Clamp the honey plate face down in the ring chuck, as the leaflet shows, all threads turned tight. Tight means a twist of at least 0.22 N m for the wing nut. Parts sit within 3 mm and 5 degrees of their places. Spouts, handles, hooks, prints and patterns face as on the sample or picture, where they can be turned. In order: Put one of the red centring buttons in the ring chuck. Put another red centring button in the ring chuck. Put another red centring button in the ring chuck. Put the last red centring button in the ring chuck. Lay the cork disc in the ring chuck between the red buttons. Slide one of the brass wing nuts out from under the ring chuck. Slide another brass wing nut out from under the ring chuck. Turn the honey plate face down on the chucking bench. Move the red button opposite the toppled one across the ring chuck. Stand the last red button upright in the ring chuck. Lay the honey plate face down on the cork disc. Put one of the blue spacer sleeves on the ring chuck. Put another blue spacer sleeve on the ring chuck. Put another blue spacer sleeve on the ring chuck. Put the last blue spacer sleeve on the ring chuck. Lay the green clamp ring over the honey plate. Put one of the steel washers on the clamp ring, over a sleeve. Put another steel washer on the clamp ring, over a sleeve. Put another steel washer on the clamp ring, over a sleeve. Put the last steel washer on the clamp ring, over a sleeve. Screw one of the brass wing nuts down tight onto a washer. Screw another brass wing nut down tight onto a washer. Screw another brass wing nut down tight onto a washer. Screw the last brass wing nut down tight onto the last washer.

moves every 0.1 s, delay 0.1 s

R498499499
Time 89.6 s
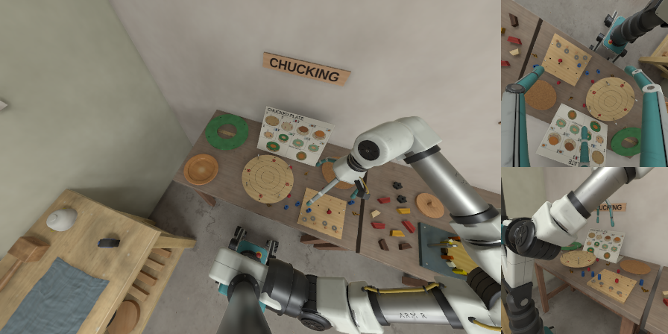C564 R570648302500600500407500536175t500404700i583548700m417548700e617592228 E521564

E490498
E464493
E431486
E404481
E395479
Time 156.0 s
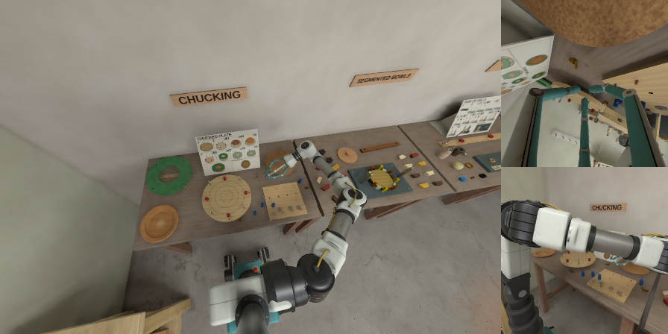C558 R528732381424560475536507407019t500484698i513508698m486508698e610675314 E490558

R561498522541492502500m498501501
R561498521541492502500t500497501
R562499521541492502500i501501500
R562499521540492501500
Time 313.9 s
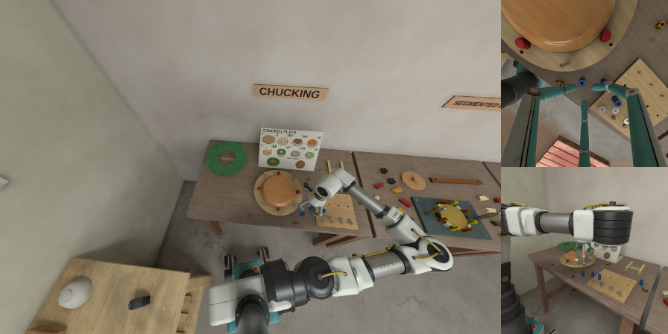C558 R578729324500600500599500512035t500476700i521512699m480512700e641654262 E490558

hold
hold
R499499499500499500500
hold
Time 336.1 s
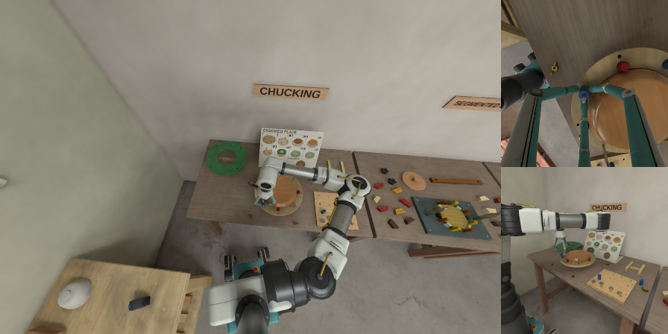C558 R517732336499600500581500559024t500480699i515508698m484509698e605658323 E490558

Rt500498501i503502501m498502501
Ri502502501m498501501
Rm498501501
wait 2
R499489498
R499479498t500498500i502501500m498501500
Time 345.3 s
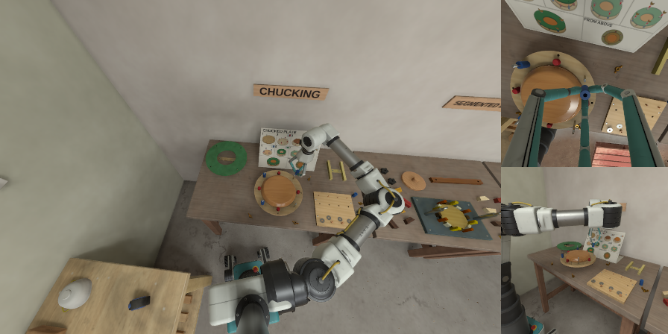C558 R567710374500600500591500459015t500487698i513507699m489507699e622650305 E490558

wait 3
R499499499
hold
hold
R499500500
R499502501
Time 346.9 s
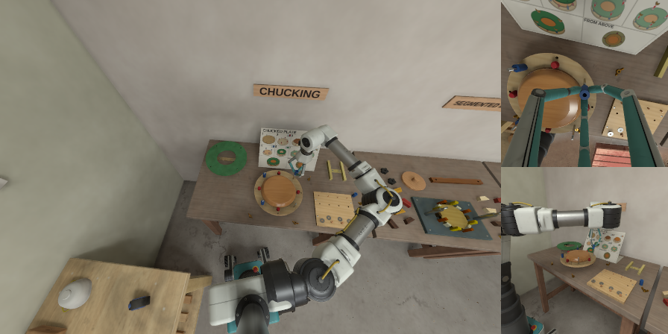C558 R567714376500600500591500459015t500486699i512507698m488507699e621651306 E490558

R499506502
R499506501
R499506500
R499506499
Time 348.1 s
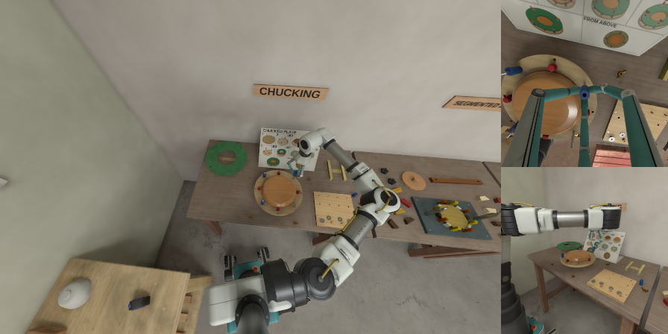C558 R567719377500600500591500459015t500486699i512507698m488507698e621652306 E490558

R499507499
R499516499
R500526499
R500530499
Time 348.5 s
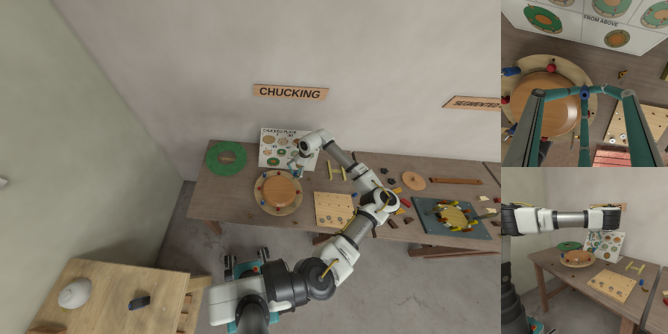C558 R567722377500600500591500459015t500486699i512507698m488507698e621653306 E490558

R500528499
R499522499t500509497i488492495m513493495
R499513499t500503499i496497498m505498498
Rt500499500i501500500m499500500
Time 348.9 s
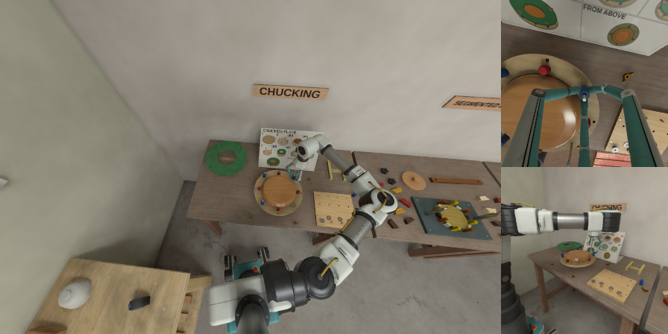C558 R567730377500600500591500459015t500486699i512507698m488507699e621656306 E490558

Rt500499500i501501500m499501500
Rt500498500i501501500m499501500
Rt500498500i502501500m499501500
Rt500494500i505502500m495503500
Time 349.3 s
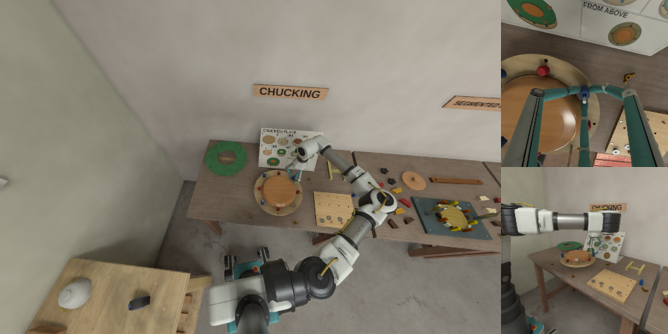C558 R567732377500600500591500459020t500484699i514509698m486508699e621656306 E490558

hold
Ri503502501
Ri502501501
Rt500499501m499501501
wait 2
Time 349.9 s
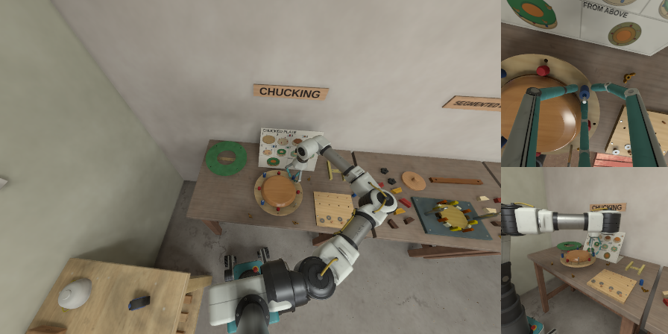C558 R567732377500600500591500459033t500477700i520511699m480511700e621656306 E490558

hold
R499489499
R499478499t500498500i502501500m499501500e500491500
R499465499
R502460498i501501500
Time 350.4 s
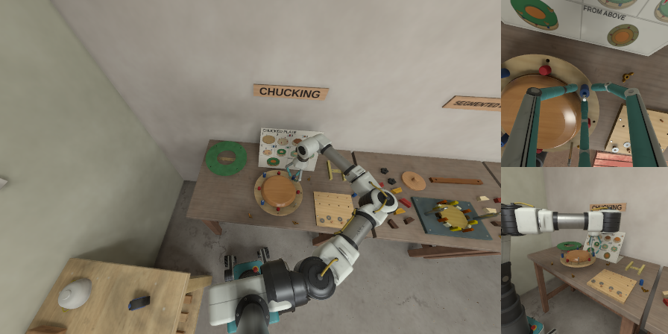C558 R567728377500600500591500459034t500476700i520511699m480512700e621656306 E490558

R518466494
R537477490500502499500
R558489485500503499500
R572497482500504500500
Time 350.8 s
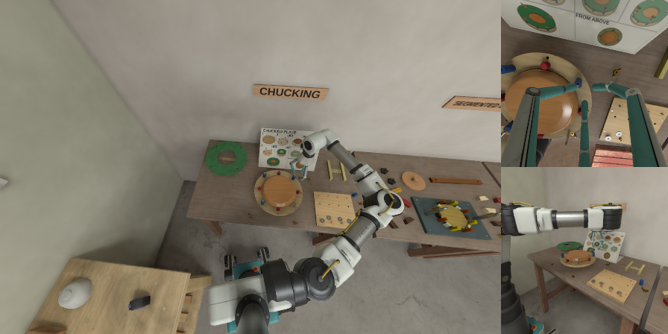C558 R574719375500600500591500459036t500475700i521512699m479512700e624652303 E490558

R580502480500504500500
R582504479500504500500
R582504479500504499500
R582504479500504499500
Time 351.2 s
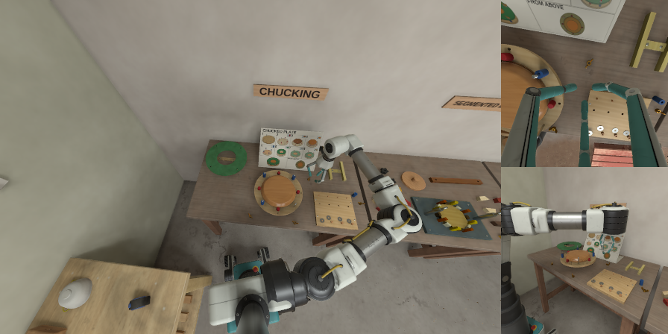C558 R598720370500600500589500455036t500475700i521512699m479512700e632653289 E490558

R583504480500504499500
R583504480500504500500
R583504480500504500500
R582504479500505499500
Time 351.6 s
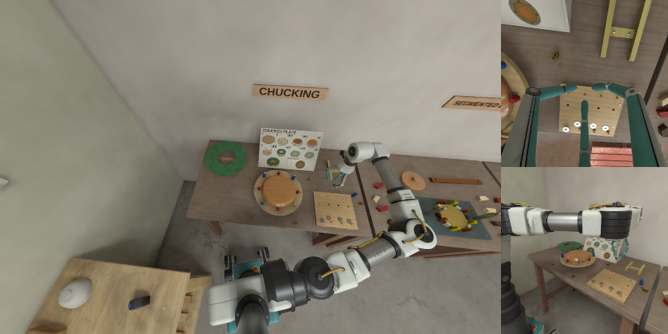C558 R624721364500600500587500451036t500475700i521512699m479512700e637654277 E490558

R582504479500505499500
R580505479500504499500
R573510481500504499500
R562515484
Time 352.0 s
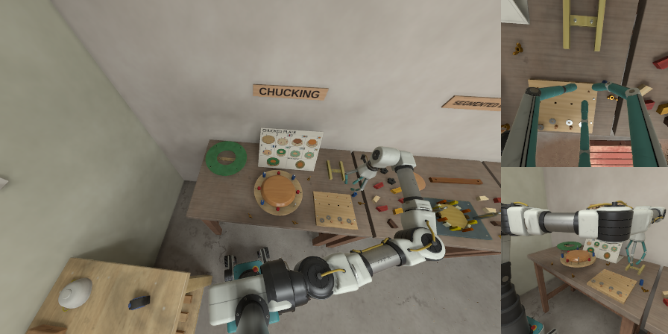C558 R650723358500600500584500446036t500475700i521512699m479512700e639654269 E490558

R543520489
R526521493501501499500
R511516496
hold
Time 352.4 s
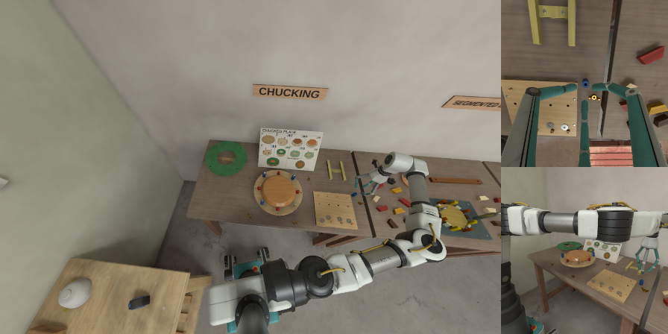C558 R664730355500600500583500445036t500475700i521512699m479512700e639654268 E490558

hold
hold
hold
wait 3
R499506498
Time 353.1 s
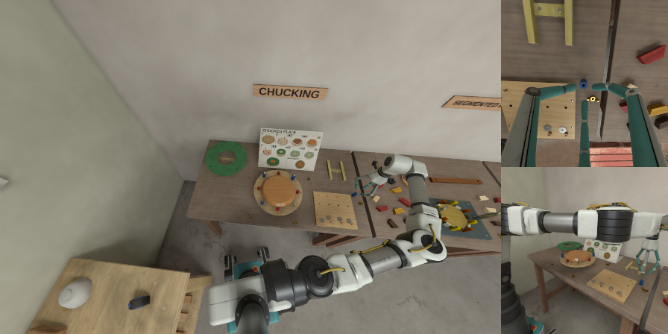C558 R664731355500600500583500445036t500475700i521512699m479512700e639654268 E490558

R498514498499501500500
R498522498
R497527498
R498527498
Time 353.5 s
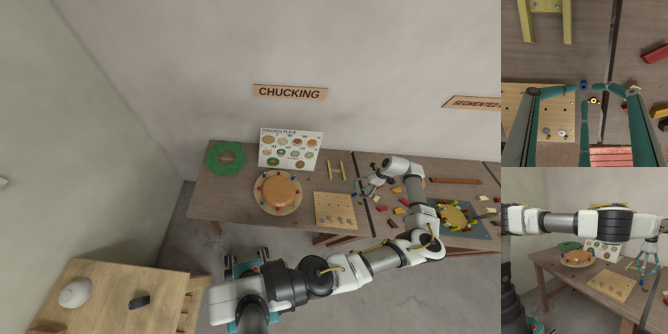C558 R664736355500600499583499444036t500475700i521512699m479512700e639655268 E490558

R498526497
R499522498
R499519498
R499512499
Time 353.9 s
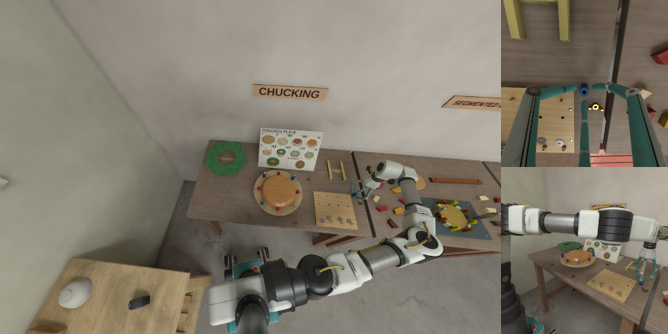C558 R664745354500600499583499444036t500475700i521512699m479512700e639656269 E490558

hold
hold
Rt500504500i498499500m503498500
Rt500510500i493496500m508495500
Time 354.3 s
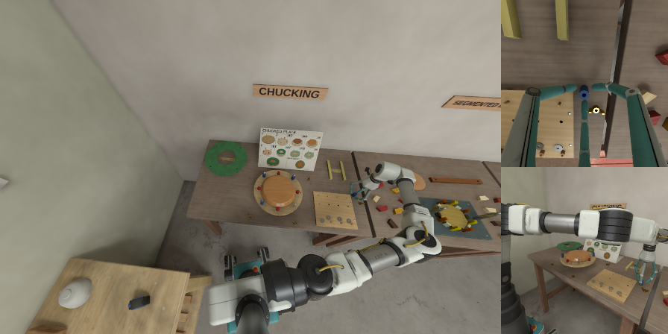C558 R664747354500600499583499444036t500475700i521512699m479512700e639656270 E490558

Rt500502499i498499499m502498499
Rt500506498i492495498m508495497
Rt500503500i498499500m502498500
Rt500504501m503498501
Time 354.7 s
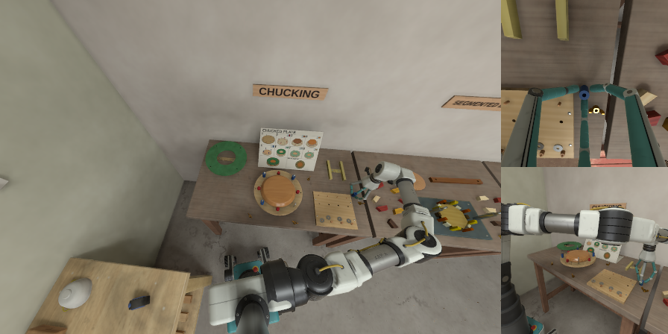C558 R664747354500600499583499444021t500482699i515508698m486508698e639656270 E490558

Rt500499501m499501501
Rt500504498i493496498m506497497
Rt500510495i486492494m513492494
Rt500516494i480488492m519489492
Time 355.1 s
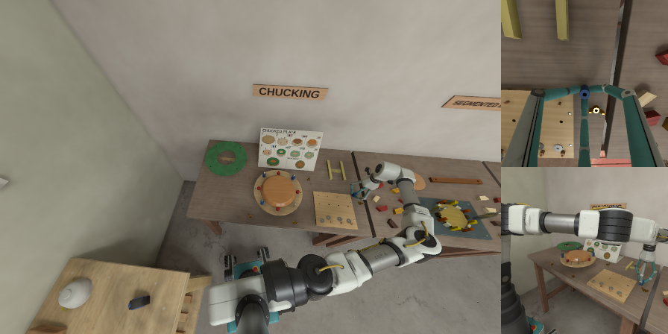C558 R664747354500600499583499444017t500485699i514508699m488507698e639656270 E490558

hold
Rt500514496
hold
hold
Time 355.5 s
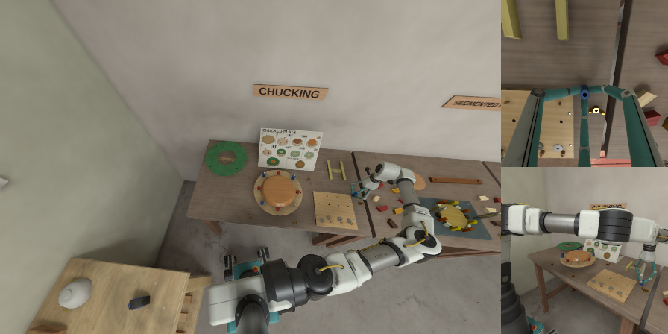C558 R664747354500600499583499444015t500486698i512508698m489506698e639656270 E490558

R499489498
R497480498
R488470496500498500500
R476467493500496500500
